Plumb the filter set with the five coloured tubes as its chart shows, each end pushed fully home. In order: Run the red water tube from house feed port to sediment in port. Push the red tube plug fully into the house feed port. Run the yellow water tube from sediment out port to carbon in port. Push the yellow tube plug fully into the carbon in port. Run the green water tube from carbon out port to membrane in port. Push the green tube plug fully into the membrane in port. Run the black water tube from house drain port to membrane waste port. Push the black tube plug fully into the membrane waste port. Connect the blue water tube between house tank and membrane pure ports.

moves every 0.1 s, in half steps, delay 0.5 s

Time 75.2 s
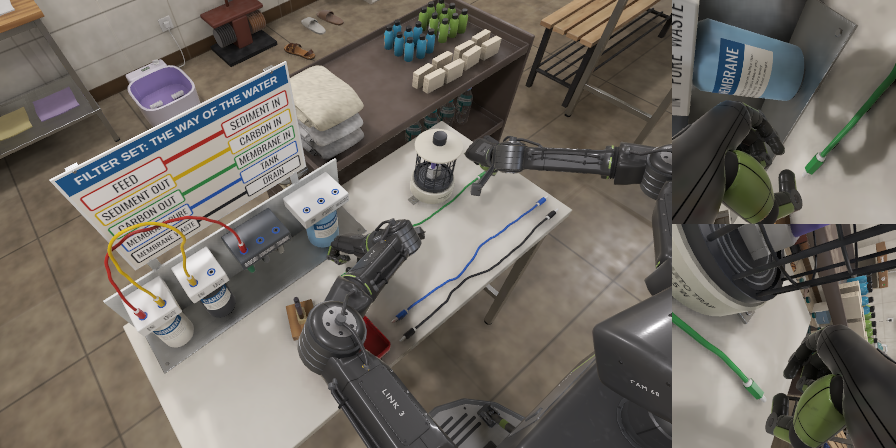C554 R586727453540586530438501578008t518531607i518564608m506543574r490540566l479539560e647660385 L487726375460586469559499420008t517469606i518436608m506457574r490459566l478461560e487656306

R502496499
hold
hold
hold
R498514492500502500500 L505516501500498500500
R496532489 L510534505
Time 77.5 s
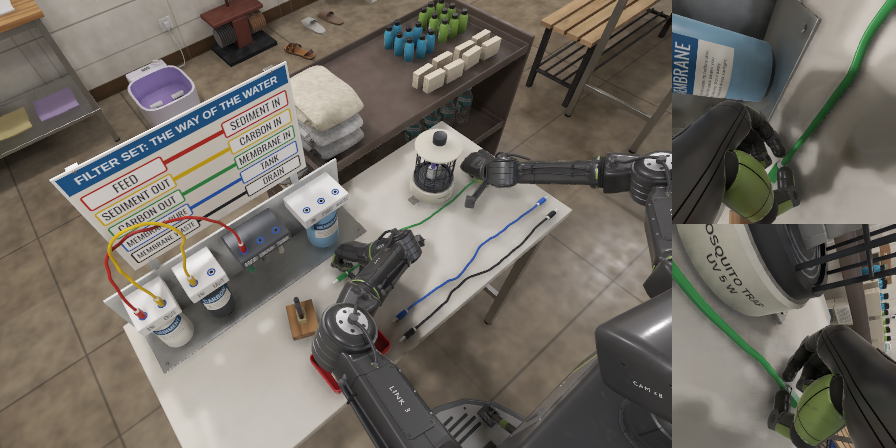C554 R585737452539587530439500579001t517535606i518559607m506543574r490540566l479539560e645664385 L489736377460586469562501421002t517466606i518441607m507457574r490459566l478461560e491662309

Ri500495500 Lt503478485i504520485m500500497
Rt500504500 Lt503480487i504518488m500500497r500500497l501500497
Rt500500499i500499499 Lm500500497r500500497l501500498
Rt502510494i502491494m500500499r500500499l500500499 Lt504481488m500500497l500500498
Rt503519488i504483488m500500497r500500497l500500497 Li504518489m500500497r499500497l500500498
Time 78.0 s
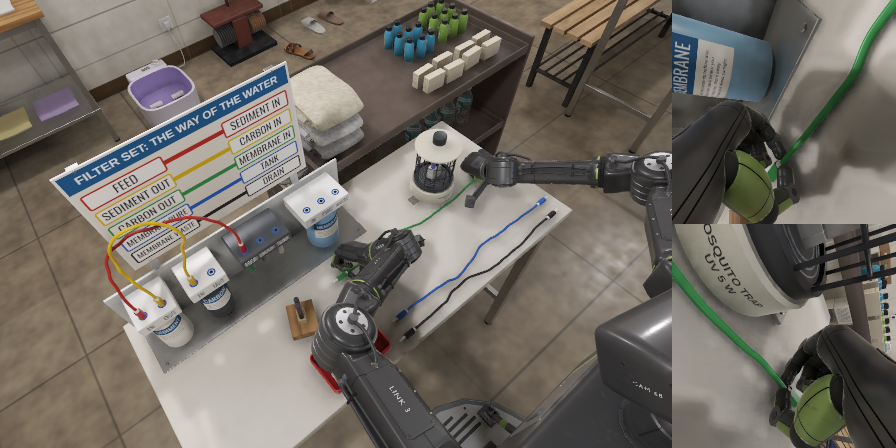C554 R585737452539587530439500579000t517537607i519555608m506543574r490540566l479539560e645664385 L489737376460586469562500421000t518462605i519445605m507456573r490459564l479461558e491662309

Rt504524483i505478484 Lt505480487m500500497l500500498
Rm500500497r500500497l501500497 Li504519488m500500497r500499497l500499498
Rm500500497r500500497l501501497 Lt505479486i504519487m500500497l500499498
R503500493m500500497 L499500494r500499498
R510488482m500500497r500500497l500500498 L501484490m500499498r499499499l500499499
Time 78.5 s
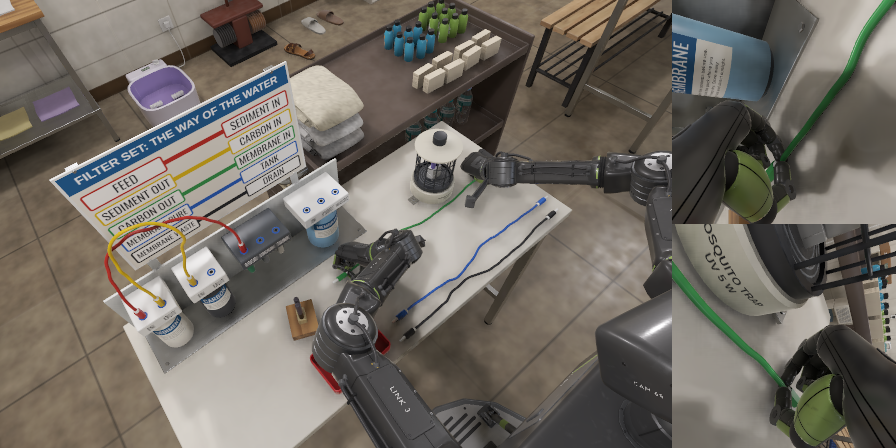C554 R586737452539587530439500579000t518538606i519554607m506543573r490540565l479539559e645664385 L489737376460586469561500421000t516460604i519447605m507457568r490460560l479461555e491662309

R517472466m500500497r500500497l500500498 L502464485t505478485i504520486r499499499l500499499
R516450446497502507500t504522484i505480485m500500497l500500498 L501438474506496499500t505479486i504519487m500499499r500499499
R510434427492502514500t503519488i504483488m500500497r500501497l500501498 L496422463512492497500t504483489i503515490m500499498r500499498l500499499
R494426408486502523500t503521485i504481486m500500497 L482410450523484496500t503487492i502512493l500499499e449440454
R477426395481502530500t504523483i505479484m500501498l500501499e548476476 L469404441533478492500t504485491i503513492r500499499
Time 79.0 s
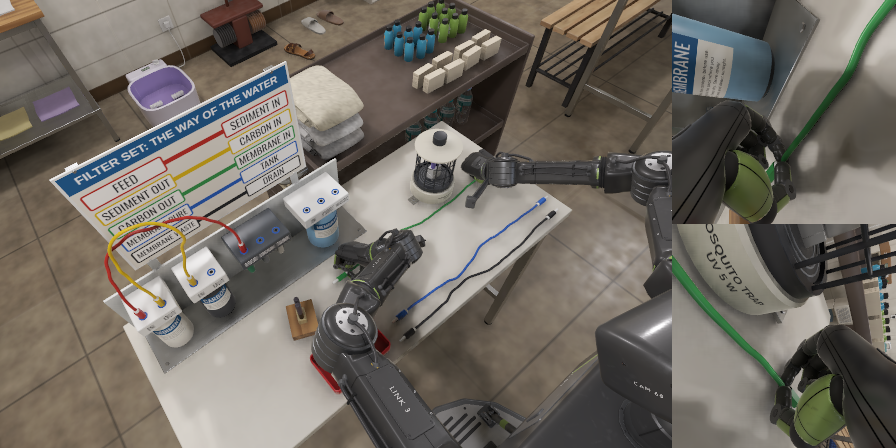C554 R586737450539587530439501579000t518538606i519554608m506543568r490540560l479540554e646664385 L489736376460586469561500421000t516461605i520448606m507456564r490459557l479460552e491662308

R458430392477504532500t504524482i505478483r499502499l500501499 L454402435537474492500t504483489i503515490
R443434394479504531500m500501499 L442404435540472492500t505480487i504517488m500500501
R432446394478502530500 L431416436539472491500t505478485i505519486
R425446398480502528500r500501499 L426418442539472491500t505476483i505520484
R418450402480502526500e465486519 L421426447540472492500
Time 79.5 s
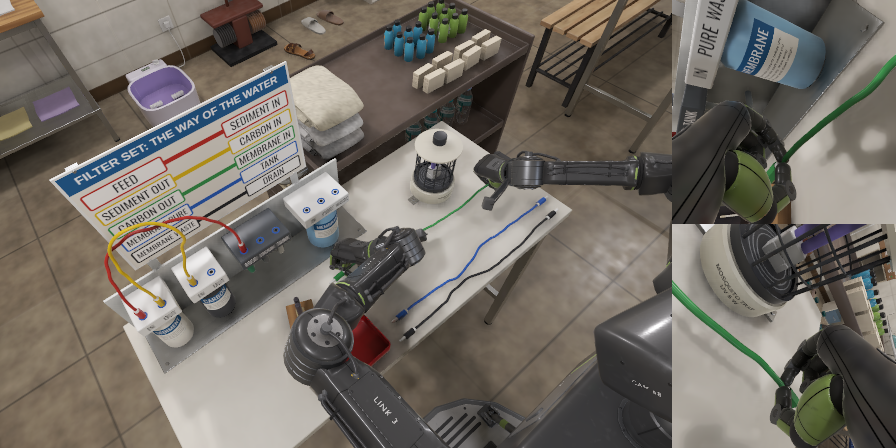C554 R586721430525595521441498580000t518538607i519554608m506544563r490541557l479541552e661659379 L487716366466592480569510429000t516462606i519448607m507455561r490457555l478458550e478648298

R413456405480502526500t504523484i505479484e452484524 L419434455540472492500r500500501
R408458408480502526500t503521486i504481486m500501500r500501500e442486528 L417442463540472492500t505478485i504519486e474500418
R405460412483502526500t502517489i503484489e431490530 L415448472540472492500t505482488i504516489m500500499r500499499e482500427
R402464414483502526500i503485490e423490528 L416454481540472492500t504486492i503513492l500500499
R398468419483502526500i503484489 L420464487540472492500t503488494i502511494
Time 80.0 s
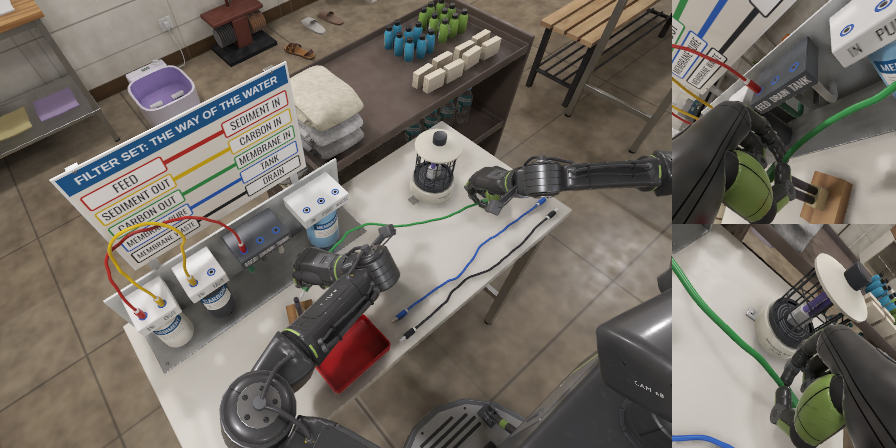C554 R567706403499600503444497582000t518538607i519554608m506545562r490543556l478542551e659655379 L469694351475596507586526456000t516461606i519448607m507455562r490457555l478458550e463640272

R395468426483502526500t503520487i504482487 L425470496538474493500r499500500l501500500
R392470429483502526500t503522485i504480485 L427474502540474492500m500500501
R391472435481502527500t504524483i505479483e400506509 L432480508540472492500t503487493
R386474442481504527500t504524482i505478483 L440484513541472494500r500500501l500500501
R382476452481504530500 L449490517541472494500
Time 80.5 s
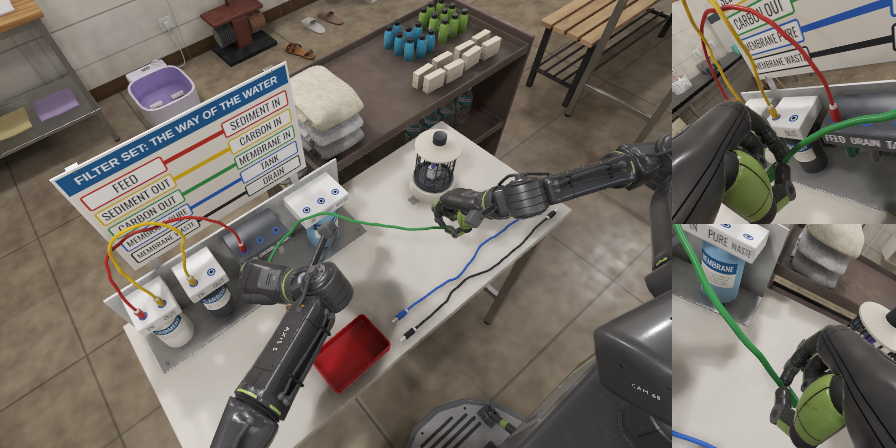C554 R540697379475596487446497584000t518538607i519554608m506546562r490543556l478542551e640653387 L447681346476590536595529490000t515461607i519448608m507455561r490456555l478458550e458642253

R380480460482504532500t504524482 L456496520540472492500
R377482474481504535500e414538484 L461498521540474492500e500516516
R377486490478504537500e426542482 L468500521538474493500
R383492514478504537500i505478482e438552479 L471506522535476496500
R397498534478504534500e449556477 L477510523528480497500
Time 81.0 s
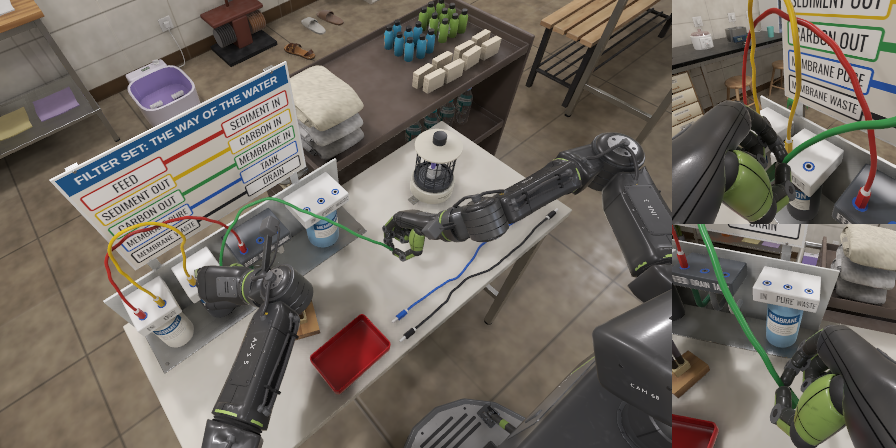C554 R509690362452584473449499586000t517538607i519554608m506546562r490543556l478542551e613656389 L429676350469574560595520524000t515461607i519448608m507455562r490457556l478458551e456647251

R421500547486504527500e464536482 L483518518517488497500
R447500548493502516500e473520486 L491522512506496499500
R475498532498502508500e486510492 L497512507
hold
Rt504523483i505479484
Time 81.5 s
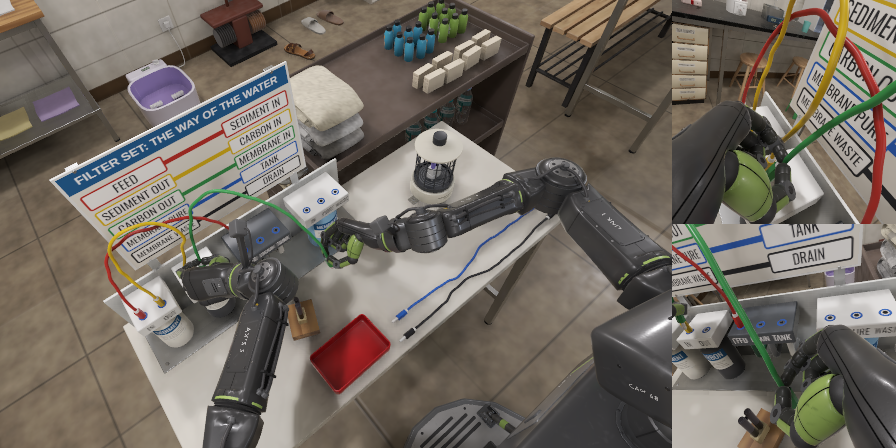C554 R475686360429558460452502588000t517538607i519554608m506546562r490543556l478542551e593667383 L418677357458554573588502548000t515461607i519448608m507455562r490456556l478458551e457652258

Rt503519487i504482488m500500499r500500499l500501499
Rt502515491i503486491m500500498r500501498 L502498499
Rt502513493i503488493m500500499r500501499
R504500502t502513492 L503498501
R507500503m500500501r500500501 L504498502
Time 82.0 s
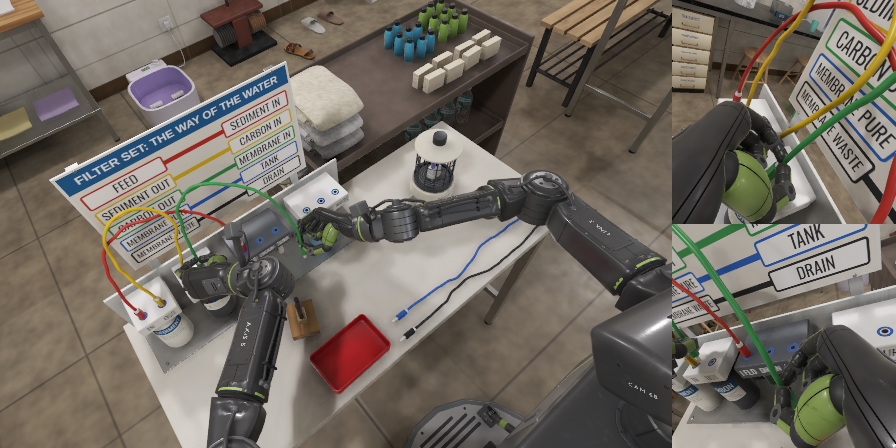C554 R467686367425552459453501588000t517538607i519554608m506546562r490543556l478542551e590670381 L417680359457552574587500550000t515461607i519448608m507455562r490456556l478458551e457654260

Rl500499501
hold
hold
Rl501500500 L508490505513500499500
L512484512522500498500e499518498
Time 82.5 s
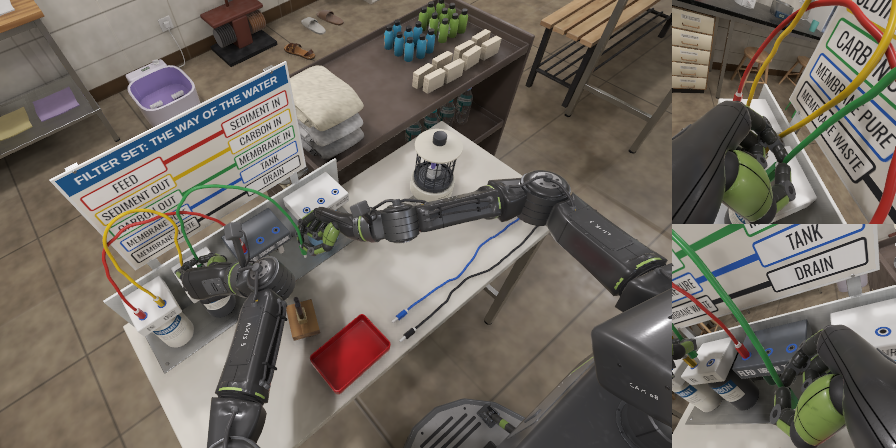C554 R467686367425552459453501588000t517538607i519554609m506546561r490544555l478543550e590670382 L417680359457552574587500550000t515461607i519448608m507455562r490456556l478458551e457654260

Rm500500501 L511494510520500498500t504486492i503513492e498524501
L508510505511500498500e501526497
L504510500i503512492e500516500
Lt504487492e500506500
hold
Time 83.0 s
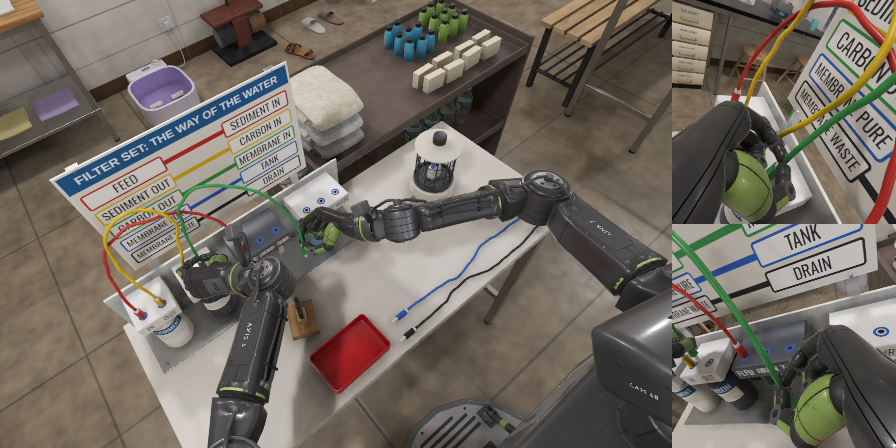C554 R468686367425552459453501588000t517538607i519554609m506546562r490544556l478542551e590670382 L418678360458546578587495550000t515461607i519448608m507455562r490456556l478458551e457656260

hold
hold
hold
L503496501
hold
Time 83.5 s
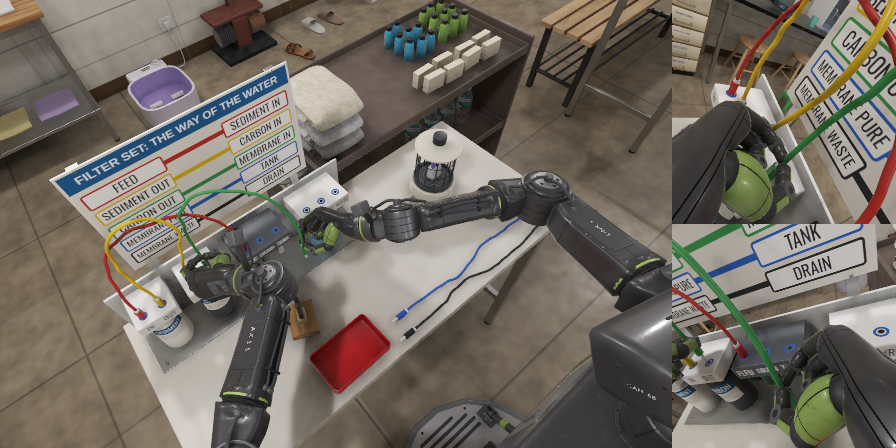C554 R468687367425552459453501588000t517538607i519553609m506545563r490544556l478542551e590670382 L418680361458543580587492550000t515461607i519448608m507455562r490456556l478458551e457659260

hold
L504496500
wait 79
L502502499
L502506499e501518497
L502508499e502524503
L502508499e502522503
L502508499e502518503
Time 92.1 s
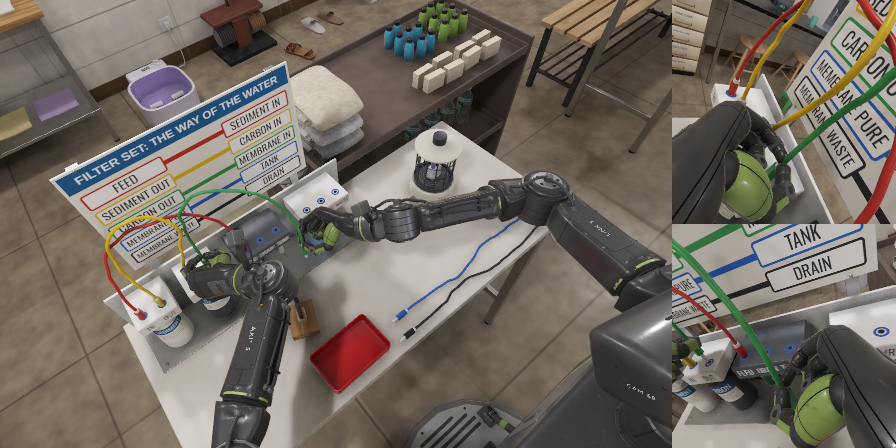C554 R468687367425552459453501588000t517538607i519553609m506545563r490544556l478542551e590670382 L418680361458543580586492550000t515461607i519448608m507455562r490456556l478458551e457659260

L503510498e501514502
L503500501e501506502
hold
R503496501
hold
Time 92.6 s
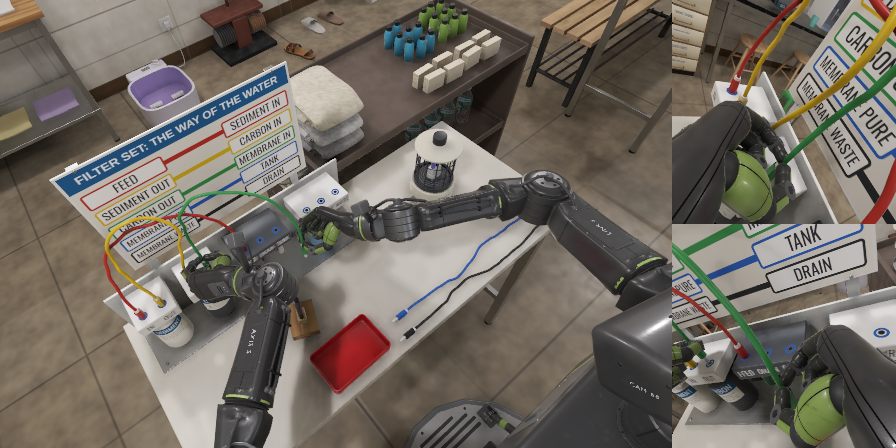C554 R468687367425552459453501588000t517538607i519553609m506545563r490544556l478542551e590670382 L418683361458543580586492550000t515461607i519448608m507455562r490456556l478458551e457664260

hold
hold
hold
hold
hold
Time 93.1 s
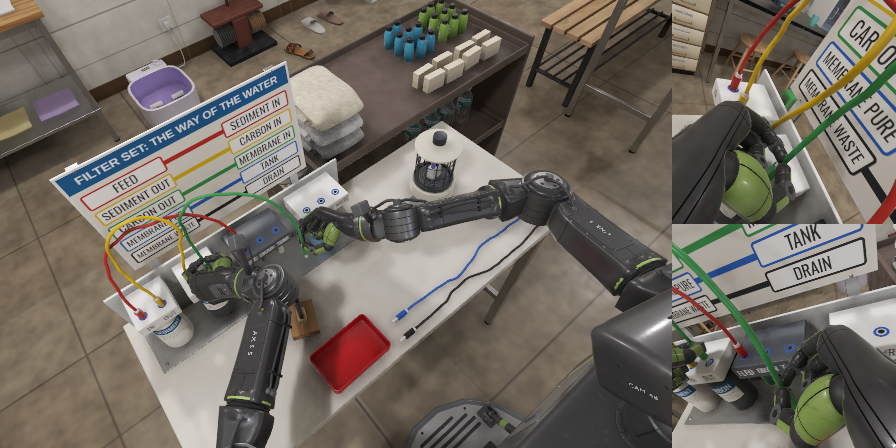C554 R468686367425552459453501588000t517538607i519553609m506545563r490544556l478542551e590670382 L418683361458543580587492550000t515461607i519448608m507455562r490456556l478458551e457664260

hold
hold
hold
hold
hold
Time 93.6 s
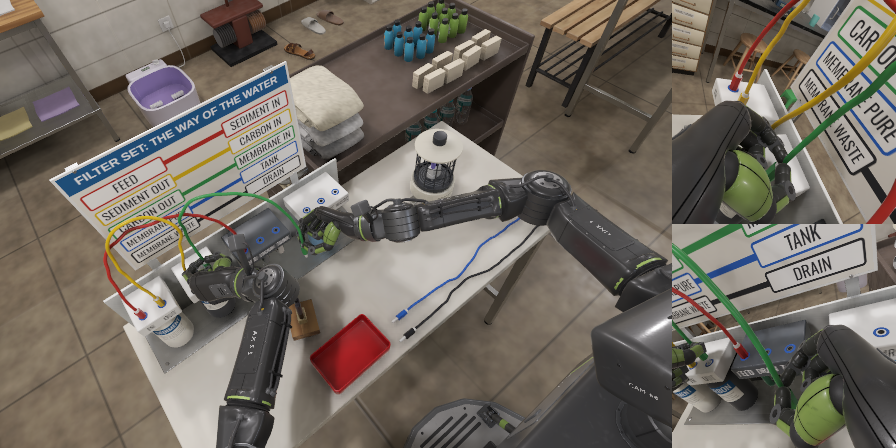C554 R468686367425552459453501588000t517538607i519553609m506545563r490544556l478542551e590670382 L418683361458543580587492550000t515461607i519448608m507455562r490456556l478458551e457664260

hold
hold
hold
hold
hold
hold
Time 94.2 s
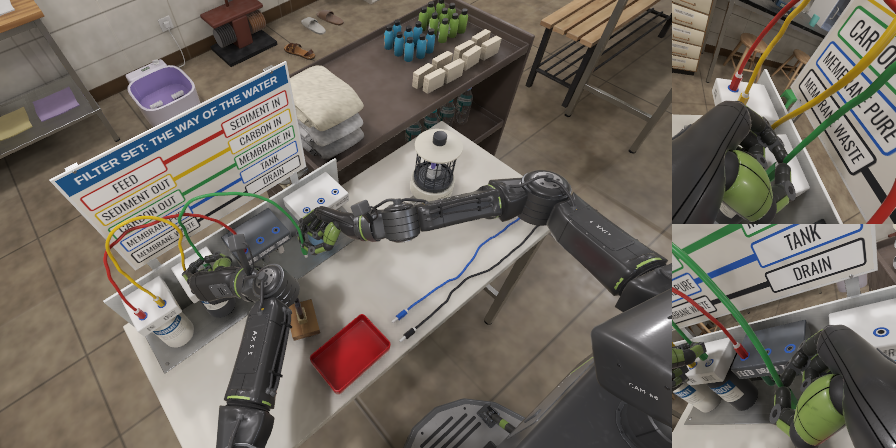C554 R468686367425552459453501588000t518538607i519553608m506545563r490544556l478542551e590670382 L418683361458543580587492550000t515461607i519448608m507455562r490456556l478458551e457664260

hold
hold
hold
hold
hold
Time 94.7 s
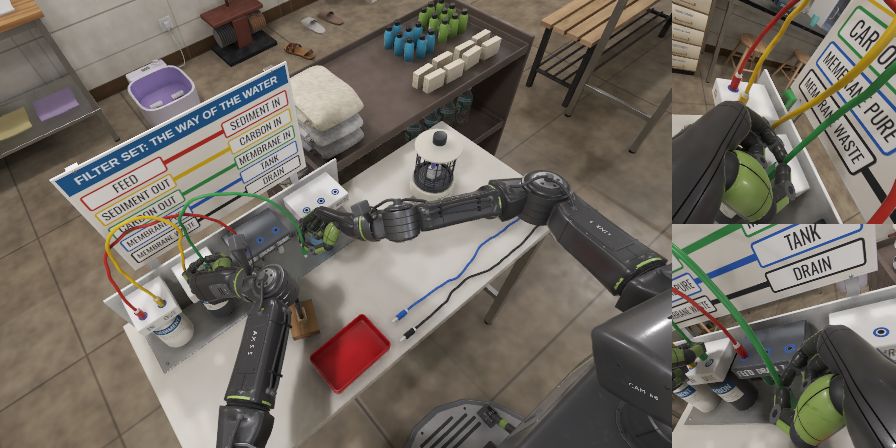C554 R468686367425552459453501588000t518538607i519553608m506545563r490544556l478542551e590670382 L418683361458543580587492550000t515461607i519448608m507455562r490456556l478458551e457664260

hold
hold
hold
hold
hold
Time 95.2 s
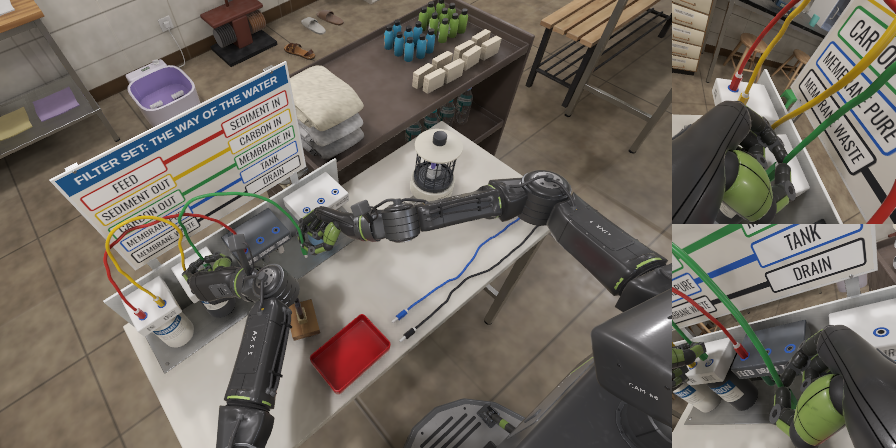C554 R468686367425552459453501588000t518538607i519553608m506545563r490544556l478542551e590670382 L418683361458543580587492550000t515461607i519448608m507455562r490456556l478458551e457664260

hold
hold
hold
hold
hold
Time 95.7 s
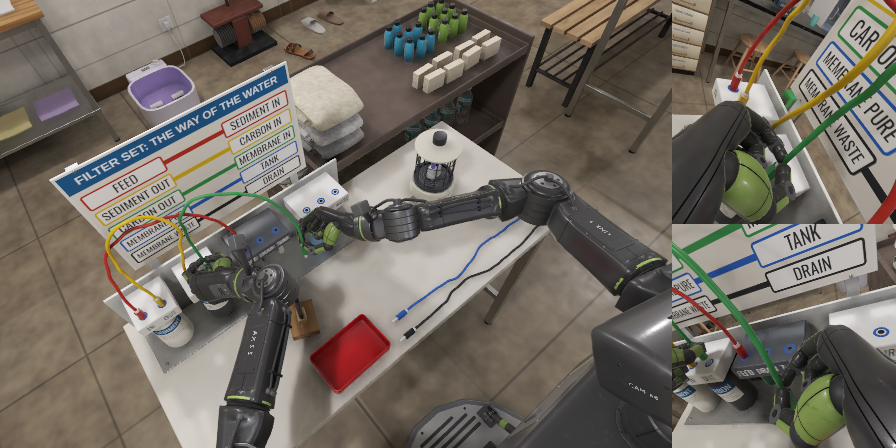C554 R468686367425552459453501588000t518538607i519553608m506545563r490544556l478542551e590670382 L418683361458543580587492550000t515461607i519448608m507455562r490456556l478458551e457664260

hold
hold
hold
hold
hold
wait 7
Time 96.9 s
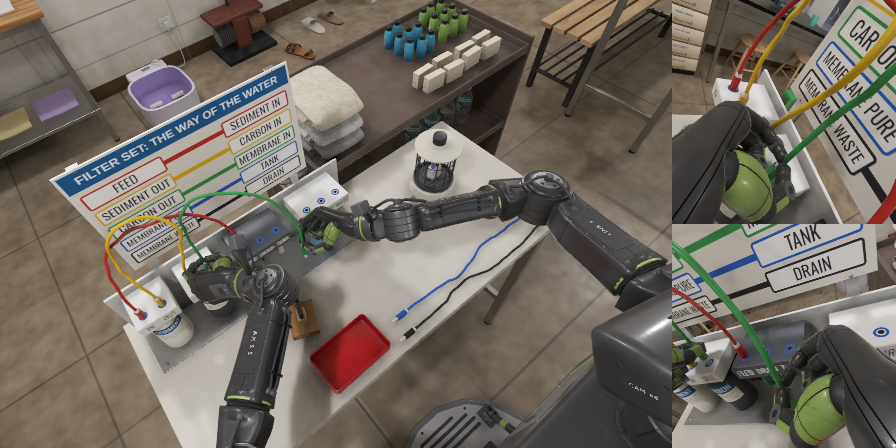C554 R468686367425552459453501588000t518538607i519553608m506545563r490544556l478542551e590670382 L418683361458543580587492550000t515461607i519448608m507455562r490456556l478458551e457664260

hold
hold
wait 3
L503506498
L504514495e501520495
L504524495t504486492e503534498
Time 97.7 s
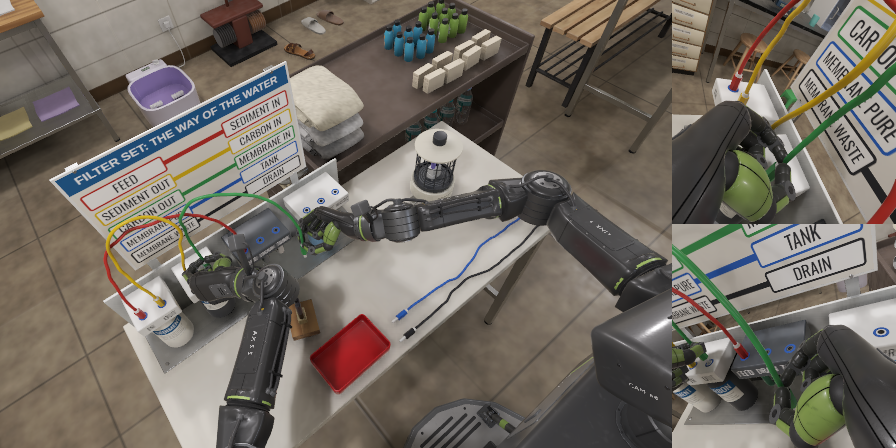C554 R468686367425552459453501588000t518538607i519553608m506545563r490544556l478542551e590670382 L418683361458543580587492550000t515461607i519448608m507455562r490456556l478458551e457664260

L502534496t504483490i503514490e505538501
L502538499t505481488i504516488e507540500
L499546498t504479487i504518487e508542502
L499546498t505477485i505520485e508538502
L499554498t505475483i505521483e507532500
Lt504476484i505520484e507530500
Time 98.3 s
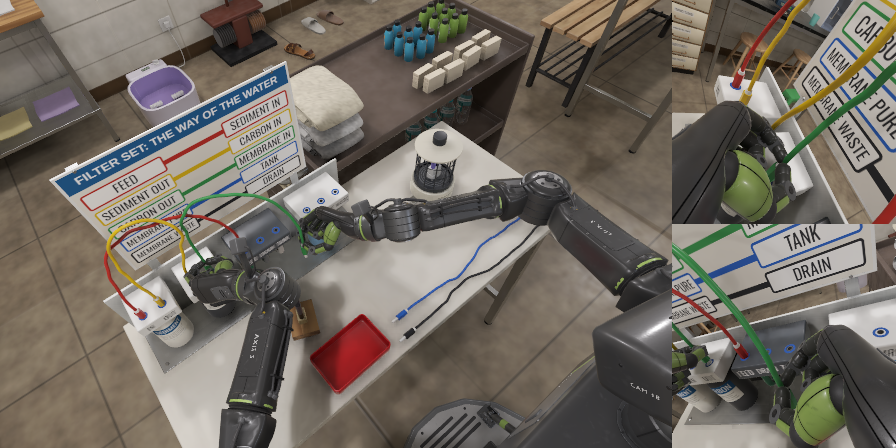C554 R468686367425552459453501588000t518538607i519553608m506545563r490544556l478542551e590670382 L419685360458542580587492549000t516461607i519448608m507455562r490456556l478458551e458669259

L499550498
L499534498e507526500
L499516498e504516500
L499500498e501502502
L499486498e498492501
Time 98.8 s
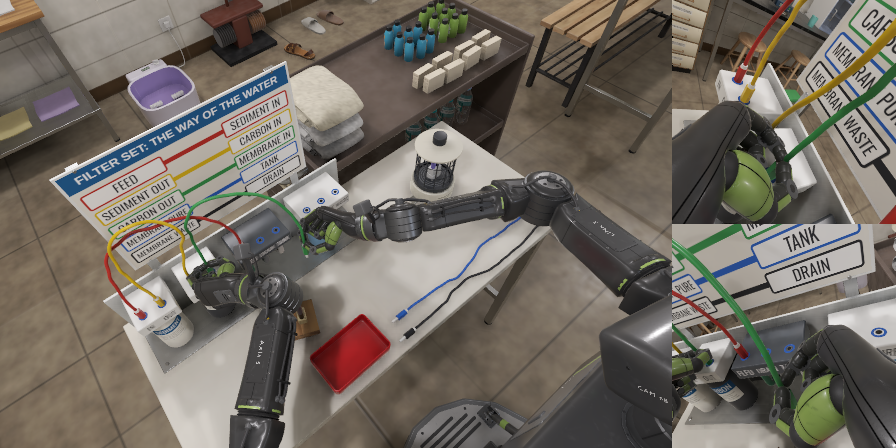C554 R469686367424551459453501588000t518538607i519553608m506545563r490544556l478542551e590670382 L419687361458540581587493549000t518461605i520449606m507455562r490456556l478458551e459675260

L499484498
Lt504478485i504519485
Lt504477484i505520484
Lt505476483i505521483
Lt505476482
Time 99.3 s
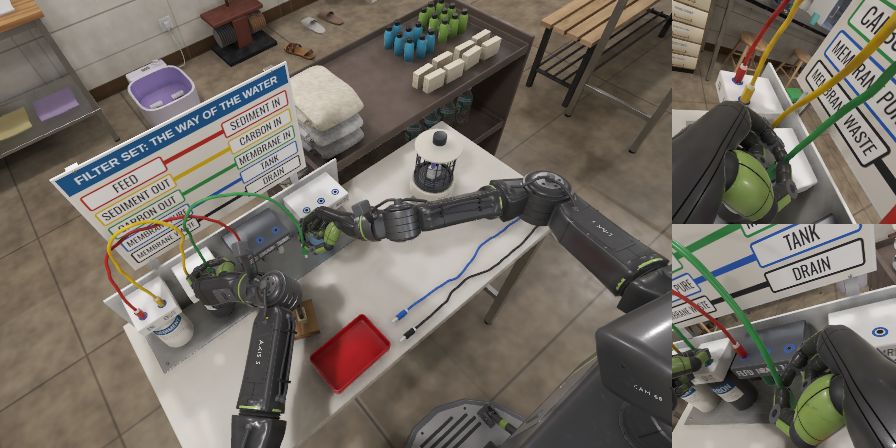C554 R468687368425552459453501588000t518538607i519553608m506545563r490544556l478542551e590670382 L419687361458543580587492549000t517460606i519449607m507455562r490456556l478458551e460676260

Lt505477482
L503494498t503483488i503514488m500500502r500501502l501501502
L503498498t502498496i501500496m500502507r500503504l500501503
Lt501508499i499489499m499500508r500502506l501502507
R503496498 Lt501510500i498489500m499502508r500501504l500501504
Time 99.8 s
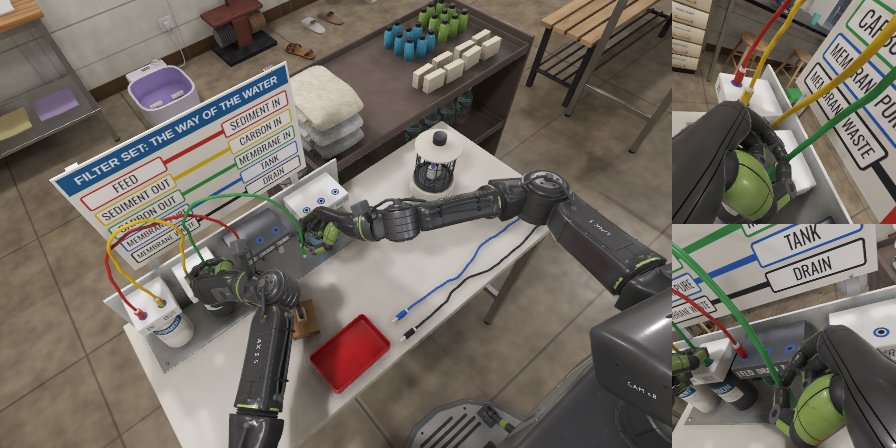C554 R468686368425552459453501588000t518538607i519553608m506545563r490544556l478542551e590670382 L418686361458543580587492549000t517460607i519449608m507455562r490456556l478458551e459676260

R505490501500508500500 L505494492t501510501i498489501m500500506
R506480506500518500500 L506498487t500505501i498492501m500500502r500500502l500500502
R507476512500526500500 L512498477t500501500i499494500m500500502
R511474522500528500500t502514491i503487492 L518498468499502498500t500499500i499496501m500500501r500500502
R512474532500530500500t501514491 L527498460500510500500i500499501r500500502
R512474539500530500500i502488492 L534498459498520501500t500499500i500503500
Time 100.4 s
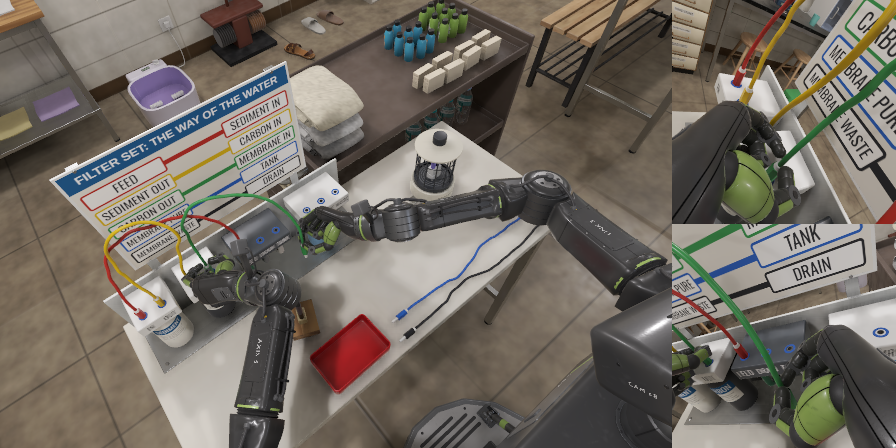C554 R468686368424552461455501589000t518538607i519553608m506545563r490544556l478542551e590670382 L419685360458542580587492549007t518470606i518438607m506457573r490459562l478460557e459676260

R511476542500530500500t501516490i503487491e485486495 L537498464498532504500l501501501
R509478546500532500500t501515490e483482494 L539496472498542504500r500501501
R506482545500532500500t501513492i502489493e479484492 L541498480495546503500i500502500
R502486543500532500500 L541498487495546503500
R499488540500532500500t502515491i503488492 L540496492498546504500e503476447
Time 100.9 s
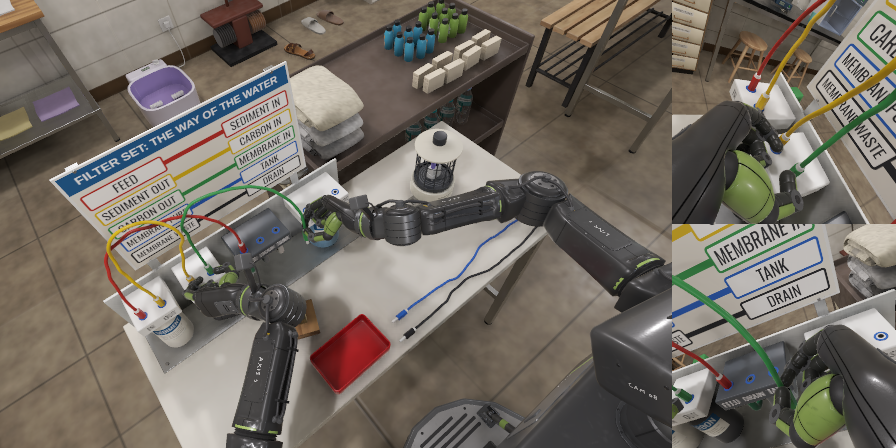C554 R470679375416552482479501598000t518538607i519553608m506545563r490544556l478542551e588669381 L424685352464543583590493543010t518470606i517433608m506456574r490459565l478460559e458677249

R497492537500532500500t501513492i502489493 L538498498498546504500e503474451
R496494533502530499500 L537498503496548505500
R496498528502530499500t501514491i502488492 L535498507496548505500
R495502522501532502500t501513492 L531496509497546502500
R495504515501530502500i501489493 L528498511497546502500
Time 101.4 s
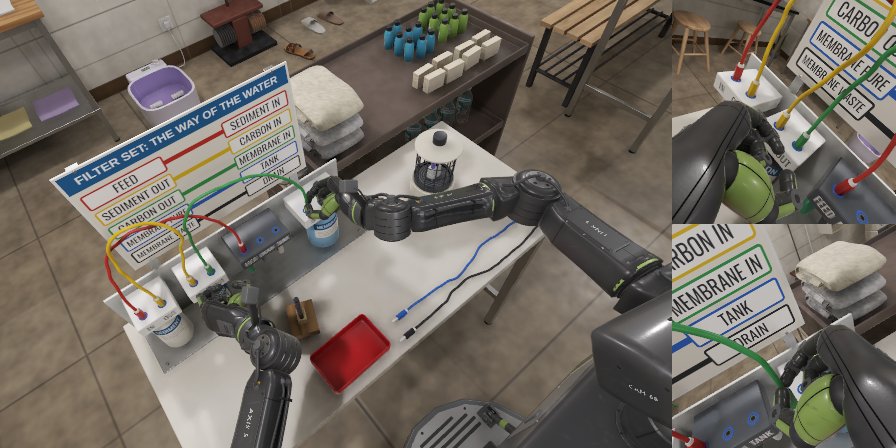C554 R470675388415552507508501600000t518538608i519553608m507546563r490544556l478542551e582665378 L435685347497545589600496505008t518469606i518436608m506456574r490460566l479461560e458672230

R496510512500524500500t501515491i502488492 L522496513498542504500
R496512509500516500500t501513492i502489493 L515496514498538504500
R499514505500510500500 L511496514496538505500e495494522
R502514503 L505496516496538505500e495514531
R504512500 L505496513498532504500e498530532
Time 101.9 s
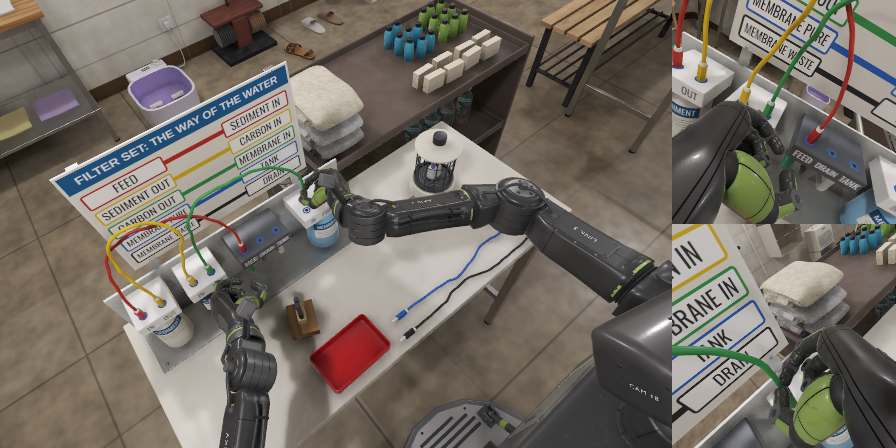C554 R468676396420552531536500593000t519538607i520553608m506546563r490544556l478542551e572664371 L445686349534548581593498462008t518470606i518436608m506456574r490460566l479461560e458667224

R504504500 L506496506500520500500
hold
hold
R503498498
hold
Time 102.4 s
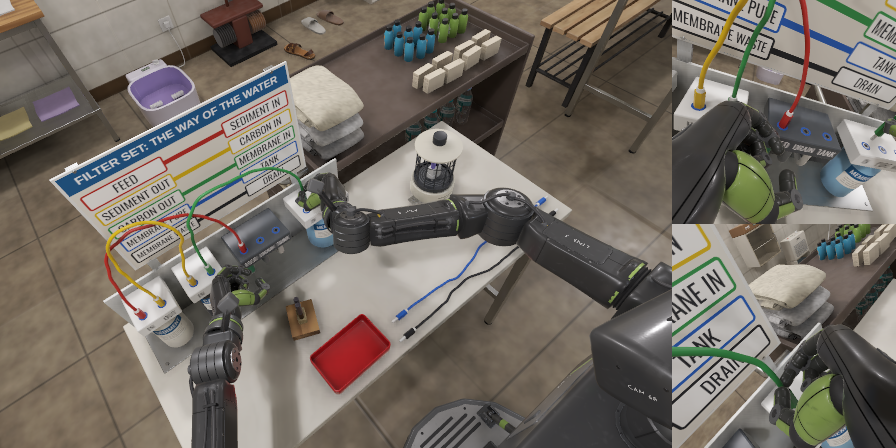C554 R467680398423552537543500590000t518538608i519553608m507546563r490544556l478542551e568666368 L447686352556552565575500434008t518470606i518436608m506456574r490460566l479461560e457667230

hold
hold
R503498498
hold
hold
R503504498
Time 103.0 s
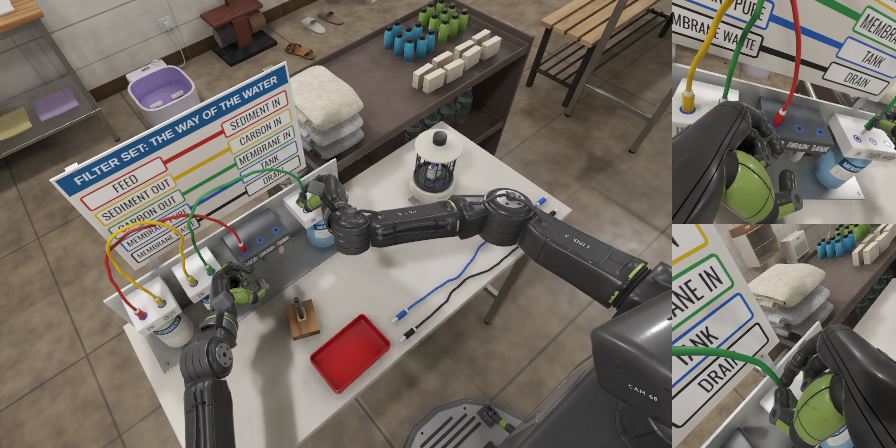C554 R467680398423552537543500590000t518538608i519553608m507546563r490544556l478542551e568666368 L448686352559551563573500432008t518470606i518436608m506456574r490460566l479461560e457668231

R505510497
R505512497
R503510498
R503508498
R503506498
hold
R503500501
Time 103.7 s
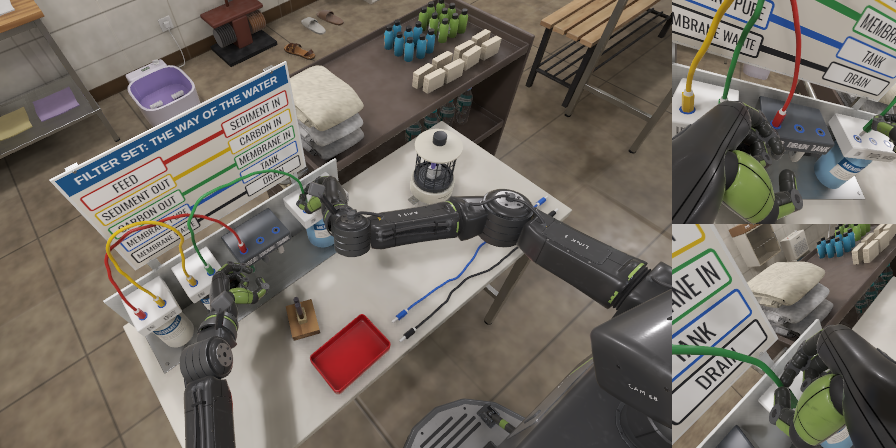C554 R468682397423552537543500590000t518538608i519553608m507546563r490544556l478542551e568667368 L448686352559551563573500432008t518470606i518436608m506456574r490460566l479461560e457668231

hold
hold
R503506498e497494499
R502514499e498504497
R503524501t501515491i503488492e497514495
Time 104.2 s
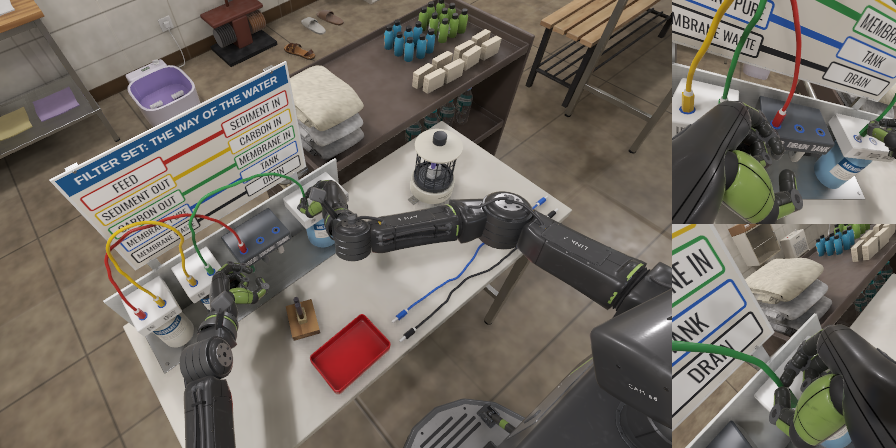C554 R468684397423552537543500590000t518538608i519553608m507546563r490544556l478542551e568668368 L448686352559551563573500432008t518470606i518436608m506456574r490460566l479461560e457668231

R503532501t501517489i503486490e500516496
R504538502t502519487i504484488
R504546502t502521486i504482487
R502550503t503523484i505480485
R501554502t503525482i505478483
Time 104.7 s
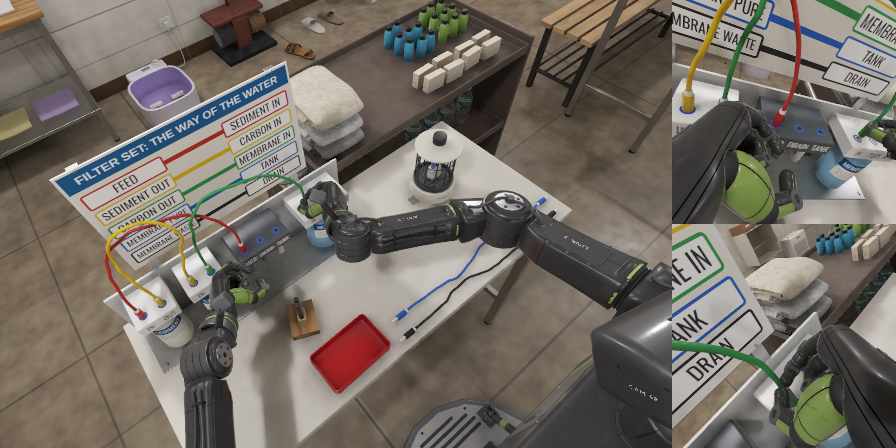C554 R467685397423551537543500590000t518538607i519553608m507546563r490544556l478542551e568669368 L448685352559551563573500432008t518470606i518436608m506456574r490460566l479461560e457668231

Ri505479484
R501550502t503525483
R501536502
R501518502
R501502502
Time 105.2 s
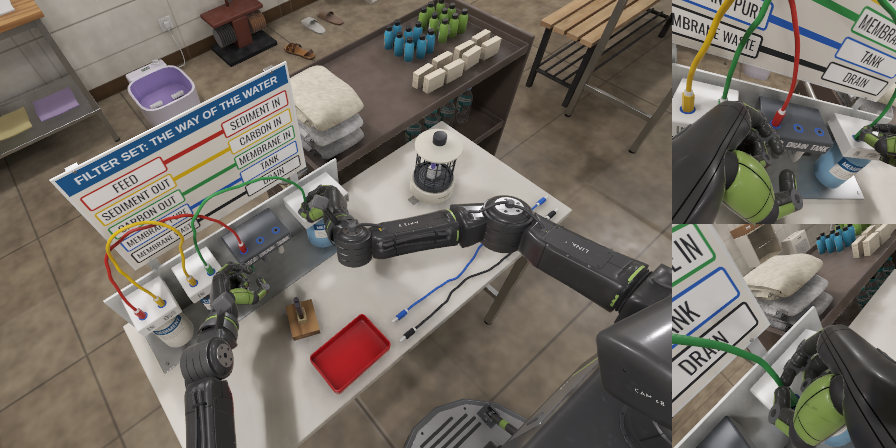C554 R467688397421549538543499590000t519538606i519553607m506546563r490544556l478542551e568671367 L448685351558551563573500432008t518470606i518436608m506456574r490460566l479461560e457668231

R503488501e498486501
R503486501t503525482
Rt503523483i505480485
Rt502520486i504482487m500500499
Rt503522484i505480485
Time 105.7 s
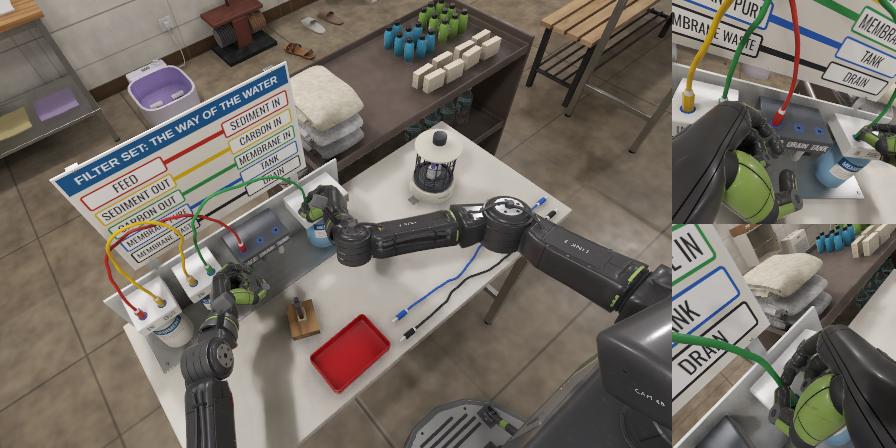C554 R467687397423551537543500590000t518538607i519553607m506546563r490544556l478542551e568670367 L448686352559551563573500432008t518470606i518436608m506456574r490460566l479461560e457669231

Rt503523483m500499500 L506496499499500503500
R504496500t502517488i503486489m500499503r500498502l500499501 L519496493493500509500
R504500500t501503496i501499496m500497505r500499503l501498505 L531496486488502514500
Rt500494498i499509499m500500507r500496507l501498508 L543496481484502519500
Rt499491500i498511500m500500509r500498508 L547498481482502520500
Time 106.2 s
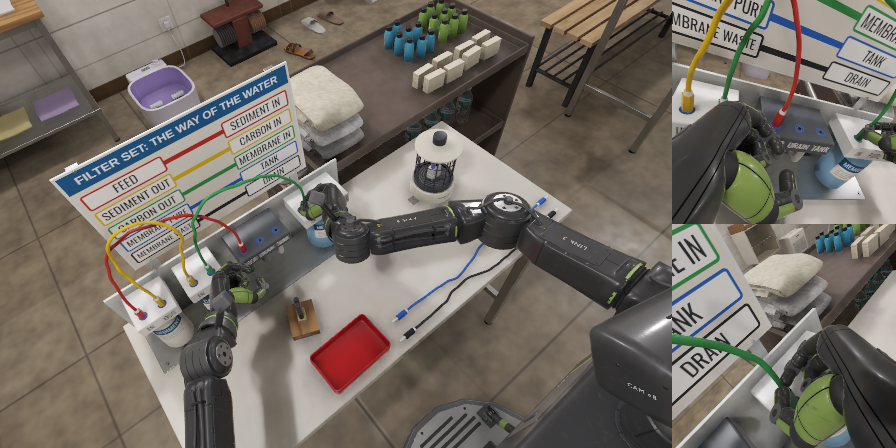C554 R467687397423552537543500590000t518538608i519553608m507546562r490544556l478542551e568668368 L448686352559551563573499432008t518470606i518436608m506456574r490460566l479461560e457668231

R508494498t499491500i498510501 L551500483482504520500
R515496493t499496500i499504500m500500502l500500502 L552504485482504520500
R524496490i500499500m500500502r500500502 L556508488482502520500
R535496484t500501500i500499500 L558508488482502520500
R554496477i500499500 L558508488482502520500
